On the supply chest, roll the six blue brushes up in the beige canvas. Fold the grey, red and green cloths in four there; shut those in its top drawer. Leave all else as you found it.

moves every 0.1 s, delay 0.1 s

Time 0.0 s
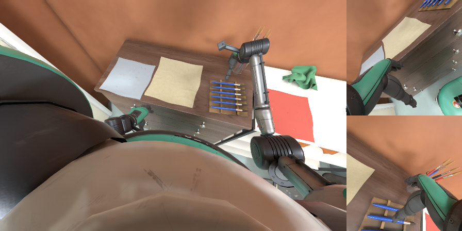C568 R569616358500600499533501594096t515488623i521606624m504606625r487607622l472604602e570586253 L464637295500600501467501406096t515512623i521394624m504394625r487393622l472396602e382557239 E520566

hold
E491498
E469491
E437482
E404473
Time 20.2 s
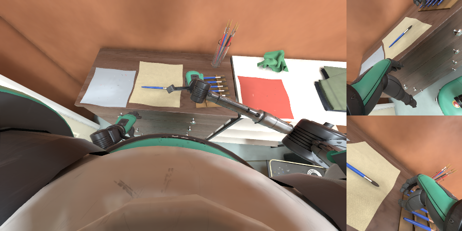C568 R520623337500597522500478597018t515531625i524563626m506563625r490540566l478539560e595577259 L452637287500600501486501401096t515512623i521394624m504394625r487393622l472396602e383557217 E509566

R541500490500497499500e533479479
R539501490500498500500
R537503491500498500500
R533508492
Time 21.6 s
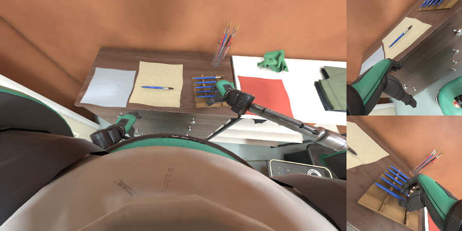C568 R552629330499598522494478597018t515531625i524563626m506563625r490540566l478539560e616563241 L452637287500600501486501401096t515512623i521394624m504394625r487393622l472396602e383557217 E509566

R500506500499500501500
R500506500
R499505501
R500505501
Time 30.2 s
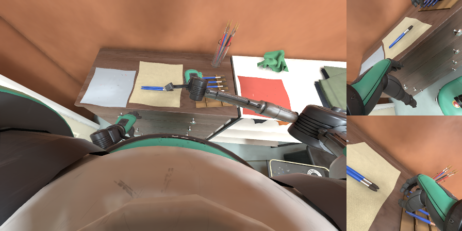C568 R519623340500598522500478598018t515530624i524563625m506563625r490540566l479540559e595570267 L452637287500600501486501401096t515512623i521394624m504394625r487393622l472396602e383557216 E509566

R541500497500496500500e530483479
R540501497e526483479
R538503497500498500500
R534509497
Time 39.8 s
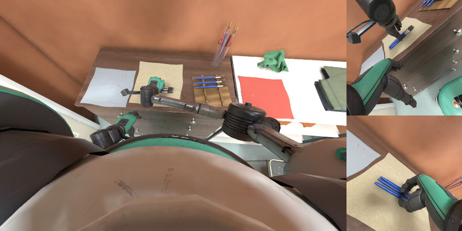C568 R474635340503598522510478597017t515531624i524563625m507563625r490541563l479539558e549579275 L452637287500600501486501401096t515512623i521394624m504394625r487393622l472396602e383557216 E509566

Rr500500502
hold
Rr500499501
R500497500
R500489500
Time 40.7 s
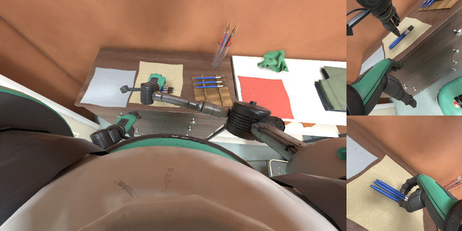C568 R476628340503598522510478597017t515531624i524563625m507563625r490540566l479539559e554579276 L452637287500600501486501401096t515512623i521394624m504394625r487393622l472396602e383557216 E509566

R542491499e542496497
R543495501500498500500e543495494
R542497503500497500500e541494493
R542499505500496500500e539492491
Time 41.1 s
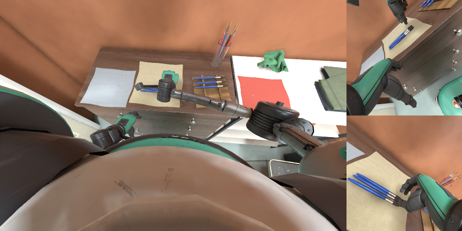C568 R493624340502597522508478597017t515531624i524563625m507563625r490540566l479539559e571577275 L452637287500600501486501401096t515512623i521394624m504394625r487393622l472396602e383557217 E509566

R542499507500496500500e538490490
R542498508499496500500
R543499508499497500500
R543499508500497500500
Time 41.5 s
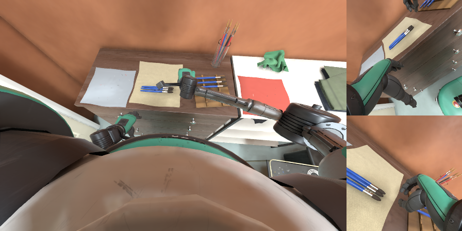C568 R511623342501598522502478598017t515531624i524563625m506563625r490540566l479539559e588573270 L452637287500600501486501401096t515512623i521394624m504394625r487393622l472396602e383557217 E509566

R543499506500496500500
R542499505500496500500e530482485
R541500504500497500500e526482486
R538502502500498500500e523485484
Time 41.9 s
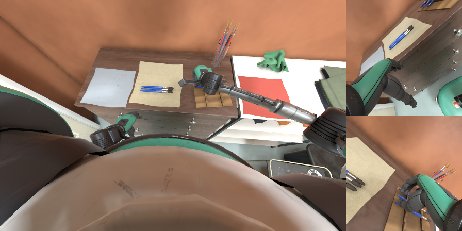C568 R530623346499598522497478597017t515531624i524563625m506563625r490540566l479539559e602567264 L452637287500600501486501401096t515512623i521394624m504394625r487393622l472396602e383557217 E509566

R536505501500498500500
R531510500
R526514499
R520514498
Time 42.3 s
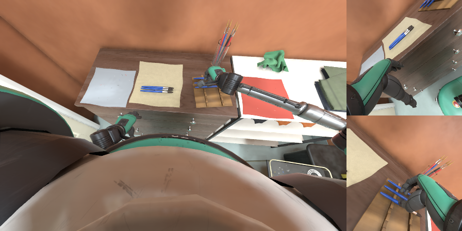C568 R547626346499598522494478597017t515531624i524563625m506563625r490540566l479539559e611561256 L452637287500600501486501401096t515512623i521394624m504394625r487393622l472396602e383557217 E509566

R514511499
R506505499
hold
hold
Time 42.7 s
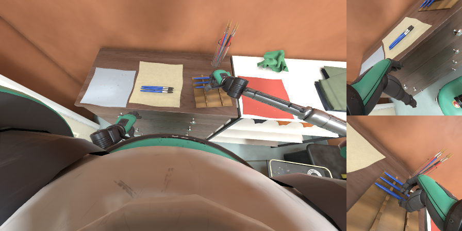C568 R552630346499598522494478597017t515531624i524563625m506563625r490540566l479539559e612561254 L452637287500600501486501401096t515512623i521394624m504394625r487393622l472396602e383557217 E509566

R500500500
R500501500
R500503500
R500505500
R500506500
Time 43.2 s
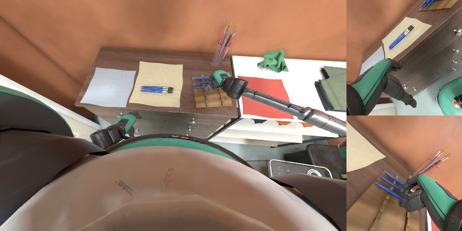C568 R552631346499598522494478597017t515531624i524563625m506563625r490540566l479539559e612562254 L452637287500600501486501401096t515512623i521394624m504394625r487393622l472396602e383557217 E509566

R500505500
R500505500
R500505500
R499505500
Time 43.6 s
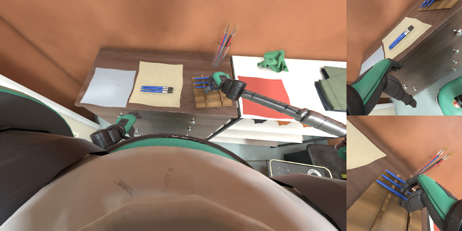C568 R552634346499598522494478597017t515531624i524563625m506563625r490540566l479539559e611563254 L452637287500600501486501401096t515512623i521394624m504394625r487393622l472396602e383557217 E509566

R499503500
R500501500
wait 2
R500500500t500504500i500496500m500496500
Ri500495500m500495500
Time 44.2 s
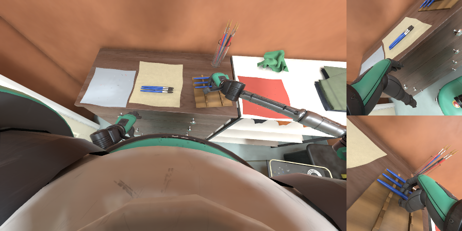C568 R552635346499598522494478597017t515531624i524563625m506563625r490540566l479539559e610563254 L452637287500600501486501401096t515512623i521394624m504394625r487393622l472396602e383557217 E509566

Rt500504500i500495500m500495500
Rt500504500i500495500m500495500
Rt500499500i500499500m500497500
Rt501504499i499497499m500498499
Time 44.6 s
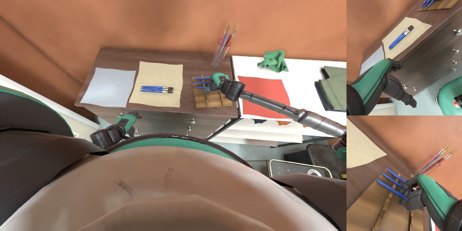C568 R552635346499598522494478597009t515534624i524558626m507558626r490540566l479539559e610563254 L452637287500600501486501401096t515512623i521394624m504394625r487393622l472396602e383557216 E509566

Rt501510497i498495498m499496498r500501498l500501498
Rt502515495i498493497m499494496r500500497l501500497
Rr500500497l501500497
Rt501514495i499493497m500493497r500500497l501500497
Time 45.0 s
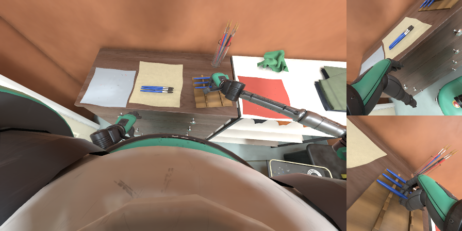C568 R552635346499598522494478597007t515535624i523557625m506557625r490540564l479539558e610564254 L452637287500600501486501401096t515512623i521394624m504394625r487393622l472396602e383557216 E509566

Rr500500497
Rr500500497l500500498
Ri499493498r500500497l500500498
hold
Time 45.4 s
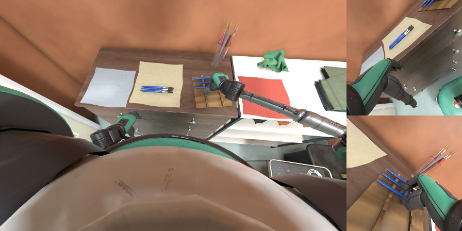C568 R552635346499598522494478597007t515535624i523557625m507557625r491540560l479539555e610564254 L452637287500600501486501401096t515512623i521394624m504394625r487393622l472396602e383557217 E509566

Rr499501498l500501498
R500496500
R500486500
R496479500r500501499l500501499
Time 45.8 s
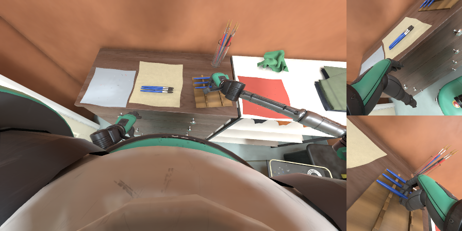C568 R552633346499598522494478597007t515535624i524557625m507557625r490541558l479540552e611563254 L452637287500600501486501401096t515512623i521394624m504394625r487393622l472396602e383557216 E509566

R486478501e499494509
R474481503500501500500e492499515
R460487503r500501499l500501499e483508520
R453492501499501500500e476514522
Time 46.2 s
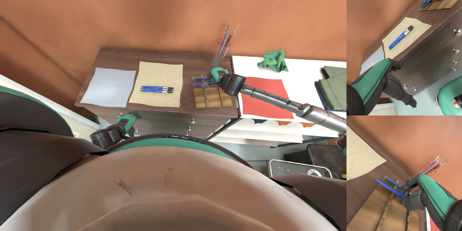C568 R546626346499598522495478597007t515535624i524557625m507557625r490541557l478541551e610561257 L452637287500600501486501401096t515512623i521394624m504394625r487393622l472396602e383557217 E509566

R453496498500502500500e473516520
R456498494500504500500e472516517
R457501489500504500500e471517514
R456501487500504500500e469517513
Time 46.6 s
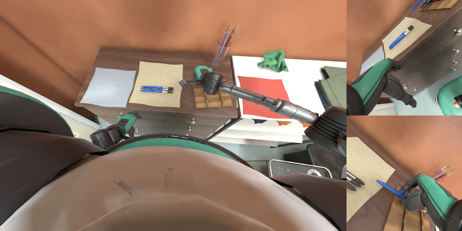C568 R526623345500598522498478598007t515535624i524557625m507557625r490542556l478542551e599568265 L452637287500600501486501401096t515512623i521394624m504394625r487393622l472396602e383557216 E509566

R456501485500504500500e467516512
R455501485500504500500e465514510
R456501486500503500500e463513509
R457501488500503500500e461512509
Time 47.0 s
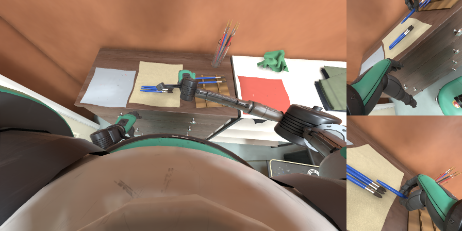C568 R504624338501598522505478598007t515535624i524557625m507557625r490542556l478542551e580576271 L452637287500600501486501401096t515512623i521394624m504394625r487393622l472396602e383557216 E509566

R458502492500504500500e460510508
R458503497500504500500e457507508
R457507502e456503507
R460511504e458502504
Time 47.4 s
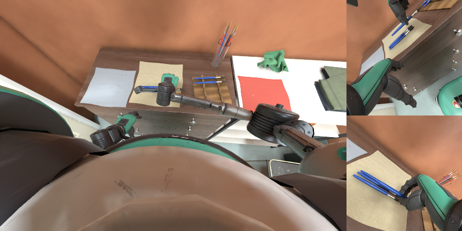C568 R488625335502598521509479597007t515535624i524557625m507557625r490542556l478542551e567579274 L452637287500600501486501401096t515512623i521394624m504394625r487393622l472396602e383557217 E509566

R468514504e466501501
R478517503e475501499
R490518502
R498514501
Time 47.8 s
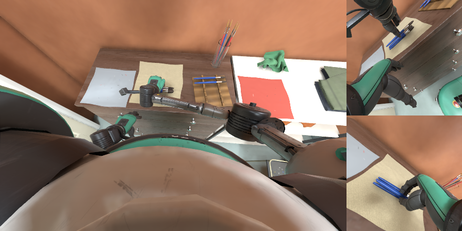C568 R474631337503598521510479597007t515535624i524557625m507557625r490542556l478542551e552579275 L452637287500600501486501401096t515512623i521394624m504394625r487393622l472396602e383557216 E509566

R501507500
hold
hold
Rt501508498i499496499m499496498
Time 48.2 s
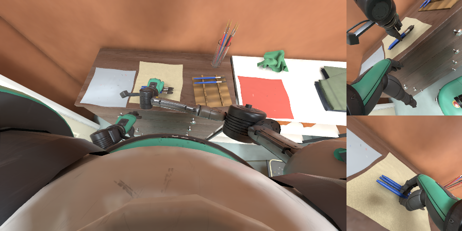C568 R473635337502598521510479597007t515535624i524557625m507557625r490542556l478542551e550580274 L452637287500600501486501401096t515512623i521394624m504394625r487393622l472396602e383557217 E509566

Rt500501500i500499500m500499500
Rt500499500i500501500m500501500
Rt500499500i500502500m500502500
Rt500499500i500502500m500502500
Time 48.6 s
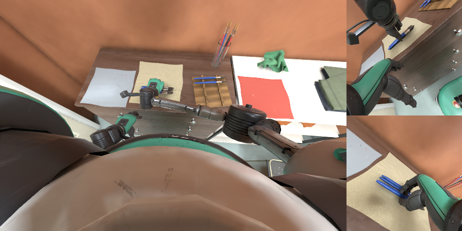C568 R473635337502598521510479597010t515533624i524558626m507559626r490542556l478542551e550580274 L452637287500600501486501401096t515512623i521394624m504394625r487393622l472396602e383557216 E509566

Rt500498500i500503500m500503500
Rt500497500
Rt500498500i500503500m500503500r500499502l500499502
Rr500499504l500499503
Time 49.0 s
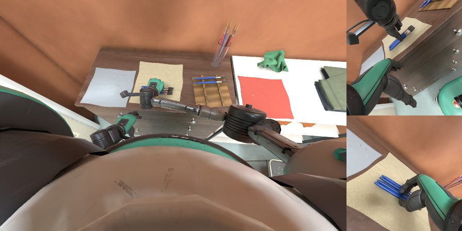C568 R473635337502598521510479597015t514531624i524561626m506562625r490542556l478542551e550580274 L452637287500600501486501401096t515512623i521394624m504394625r487393622l472396602e383557217 E509566

Rl501498506
Rr500499506l500499504
Rl500500503
Rr500499504l500500502
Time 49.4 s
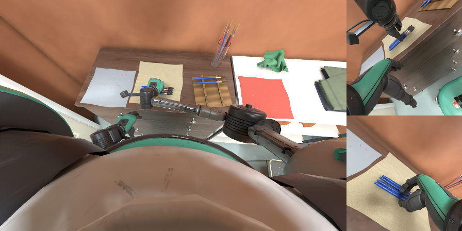C568 R473635337502598521510479597017t514531624i524563626m506563626r490540562l478540556e550580274 L452637287500600501486501401096t515512623i521394624m504394625r487393622l472396602e383557217 E509566

hold
Rr500500502l501500501
Rl501500501
hold
R500496500l500499501
R500487500
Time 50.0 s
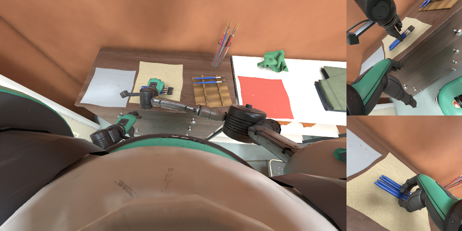C568 R473635337502598521510479597017t514531624i524563626m506563626r490540566l479540559e550580274 L452637287500600501486501401096t515512623i521394624m504394625r487393622l472396602e383557217 E509566

R505480500
R516478499
R528480498e530497503
R538486499e538496500
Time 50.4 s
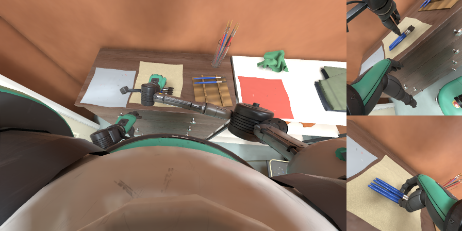C568 R478626337502598521510479597017t515531624i524563626m506563626r490540566l478539559e555580275 L452637287500600501486501401096t515512623i521394624m504394625r487393622l472396602e383557217 E509566

R542492501500499500500e541496496
R542496505500498500500e541495494
R541499510500497500500e539493494
R541499514500496500500e537490494
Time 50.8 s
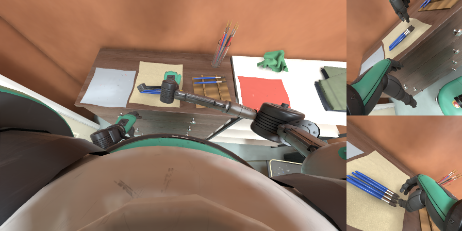C568 R495623338501598522508478597017t515531624i524563626m506563626r490540566l478539559e572578274 L452637287500600501486501401096t515512623i521394624m504394625r487393622l472396602e383557217 E509566

R542499517500496500500e535488493
R542499519500497500500e532487492
R542499519500497500500e529486492
R542499518500496500500e528486492
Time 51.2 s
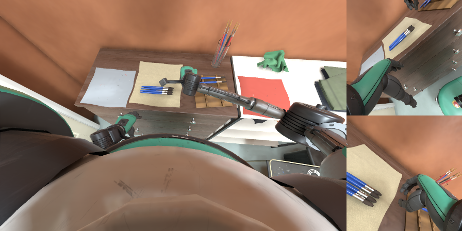C568 R514623346500598522502478598017t515531624i524563626m506563626r490540566l478539559e587573271 L452637287500600501486501401096t515512623i521394624m504394625r487393622l472396602e383557217 E509566

R542499517500496500500e527486491
R541499514500497500500e524487490
R541500511500497500500e523487488
R539502506e521488486
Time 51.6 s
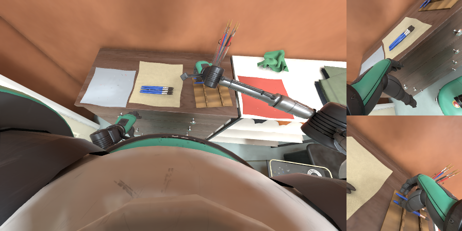C568 R532623353499598522497478598017t515531624i524563626m506563626r490540566l478539559e599566267 L452637287500600501486501401096t515512623i521394624m504394625r487393622l472396602e383557216 E509566

R536505502501498500500e518490486
R531511499
R526516498500500500500
R520514499
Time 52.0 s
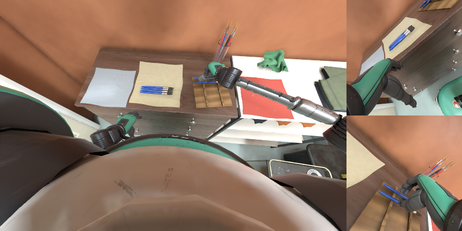C568 R546627354499597522494478597017t515531624i524563626m506563626r490540566l478539559e607563261 L452637287500600501486501401096t515512623i521394624m504394625r487393622l472396602e383557217 E509566

R514509499
R506504499
R501501499
hold
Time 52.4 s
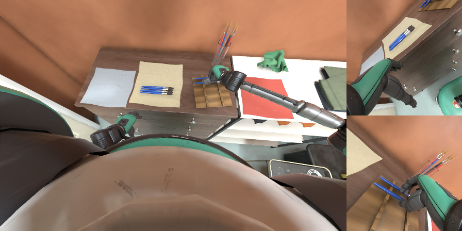C568 R551630353498597522495478597017t515531624i524563626m506563626r490540566l478539559e609563258 L452637287500600501486501401096t515512623i521394624m504394625r487393622l472396602e383557217 E509566

hold
R500501500
R500502501
R500504501
R499505500
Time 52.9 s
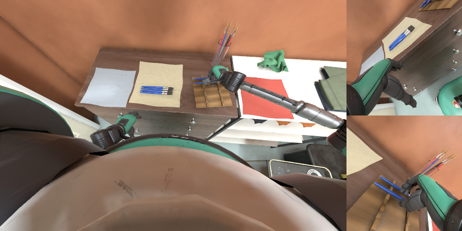C568 R551631354499597522495478597017t515531624i524563626m506563626r490540566l478539559e608563258 L452637287500600501486501401096t515512623i521394624m504394625r487393622l472396602e383557217 E509566

R499506500
R500505500
R500505500499500499500
R500505500
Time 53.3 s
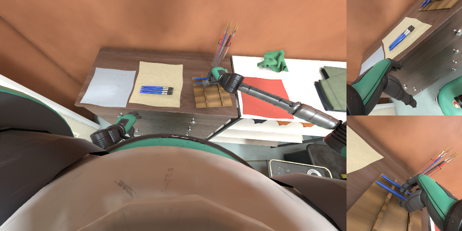C568 R551633353499598522495478597017t515531624i524563626m506563626r490540566l478539559e607564258 L452637287500600501486501401096t515512623i521394624m504394625r487393622l472396602e383557217 E509566

R500504501
hold
R500501500
hold
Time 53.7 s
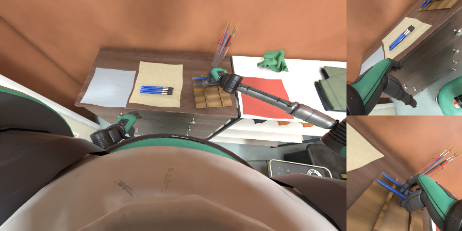C568 R551635354499598521495479598017t514531624i524563626m506563626r490540566l478539559e607565259 L452637287500600501486501401096t515512623i521394624m504394625r487393622l472396602e383557217 E509566

hold
Rt501505500i500494500m500494500
hold
Rt500505500i500494500m500494500
Rt500500499m500499500
Rt500505498i499496498m500497498r500500499
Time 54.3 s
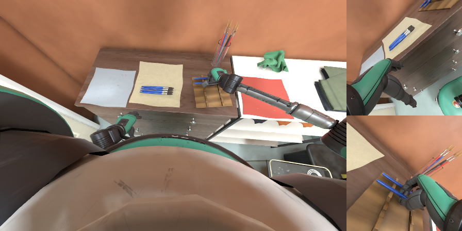C568 R551635354499598521495479598009t515534625i524558626m507558626r490540566l478539559e607565259 L452637287500600501486501401096t515512623i521394624m504394625r487393622l472396602e383557217 E509566

Rt501511497i498494498m499495497r500500497l501501498
Rt502515495i498493497m499493496
Rm499494497r500500497l501500497
Rr500500497l500500498
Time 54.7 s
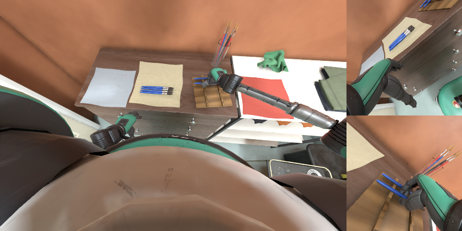C568 R551635354499598521495479598007t515535624i523557626m506557625r490540563l479540557e607565259 L452637287500600501486501401096t515512623i521394624m504394625r487393622l472396602e383557217 E509566

Rt501513496r500500497l500500498
Ri499492497r500500497l500500498
hold
Rr500501497l500501498
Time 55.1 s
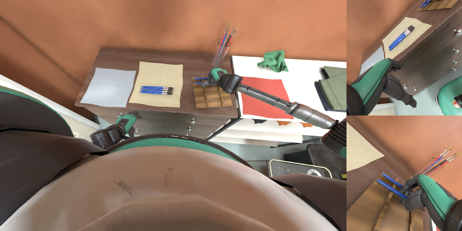C568 R551635354499598521494479598007t515535624i523557625m506557625r490540560l479540555e607565259 L452637287500600501486501401096t515512623i521394624m504394625r487393622l472396602e383557217 E509566

hold
Ri499493498l500501498
R500495500r499501499l500501498
R500486500
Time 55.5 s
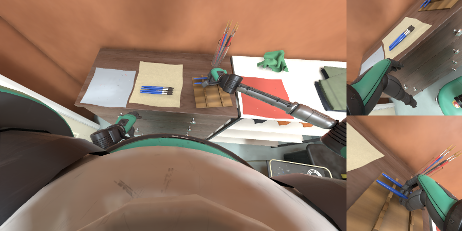C568 R551635354499598521495479598007t515535624i524557625m506557625r490541557l478541552e607565259 L452637287500600501486501401096t515512623i521394624m504394625r487393622l472396602e383557217 E509566

R497480500
R488479501m500494498r500501499
R476482502e494497512
R463486502e486503518
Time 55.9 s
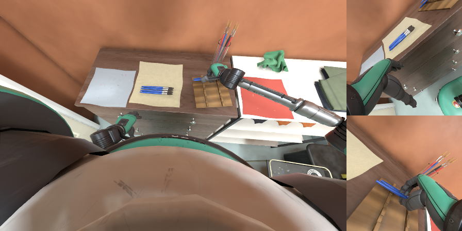C568 R547627354499598521495479598007t515535624i524557626m506557625r490542556l478542551e607563260 L452637287500600501486501401096t515512623i521394624m504394625r487393622l472396602e383557217 E509566

R456490501e480509518
R457496497500501500500e477512515
R460499491500503500500e478512512
R461500484500504501500e478514509
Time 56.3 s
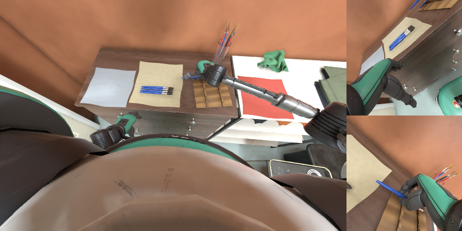C568 R530623353500598521496479598007t515535624i524557626m506557625r490542556l478542551e600566266 L452637287500600501486501401096t515512623i521394624m504394625r487393622l472396602e383557216 E509566

R461501479500503501500e478515506
R461501476501503500500e477514505
R461500475501503500500
R461501474500503500500
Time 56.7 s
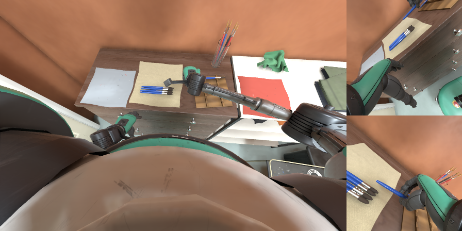C568 R513624344500598522501478598007t515535624i524557626m506557625r490542556l478542551e590572270 L452637287500600501486501401096t515512623i521394624m504394625r487393622l472396602e383557217 E509566

R461501476500503500500
R461501479500504500500
R462501483500504500500e466509506
R463501489500503500500e465506508
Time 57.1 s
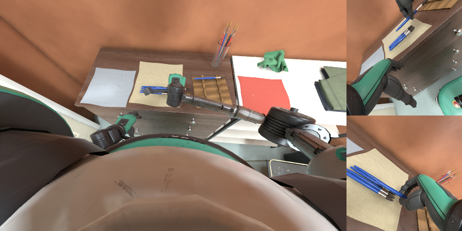C568 R496624334501598522507478597007t515535624i524557626m506557625r490542556l478542551e577578271 L452637287500600501486501401096t515512623i521394624m504394625r487393622l472396602e383557217 E509566

R463503496500502500500e463505507
R461508501e460504505
R464512504e462501503
R472515504e470501501
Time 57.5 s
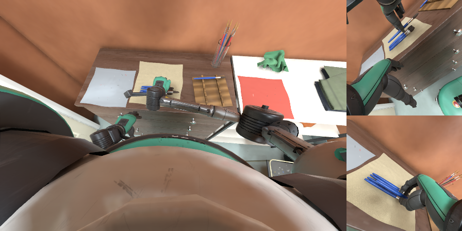C568 R478627333502598522509478597007t515535624i524557626m506557625r490542556l478542551e557581274 L452637287500600501486501401096t515512623i521394624m504394625r487393622l472396602e383557216 E509566

R483517503
R493517501
R499512500
R501505500
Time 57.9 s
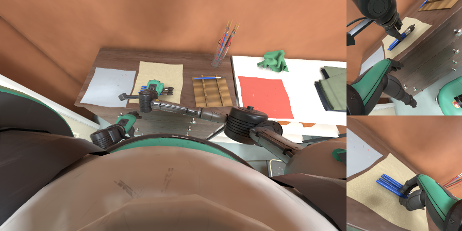C568 R473634333502598522509478597007t515535624i524557626m506557625r490542556l478542551e552581273 L452637287500600501486501401096t515512623i521394624m504394625r487393622l472396602e383557217 E509566

hold
hold
R500500500t502514496i498492497r500501499
R500500500500501500500t501508498i499496499m500496499r500501500
Rt500501500i500499500m500499500r500499500
